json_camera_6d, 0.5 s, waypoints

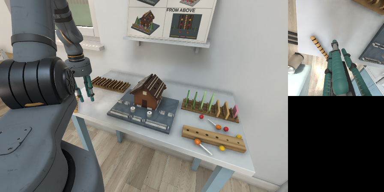R -292 7 675, -1 83 56, 78 -34 52, 42. Base. Camera 1248, 1 -83 -56
{"arm": {"position": [-0.292, 0.007, 0.675], "rotation": [-0.627, -0.446, 0.639, 0.779, -0.345, 0.524], "gripper": 0.042}, "base": [0.000, 0.000, 0.000]}

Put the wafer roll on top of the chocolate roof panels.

{"arm": {"position": [-0.316, -0.022, 0.648], "rotation": [-0.504, -0.494, 0.709, 0.863, -0.275, 0.423], "gripper": 0.042}, "base": [0.000, 0.000, 0.000]}
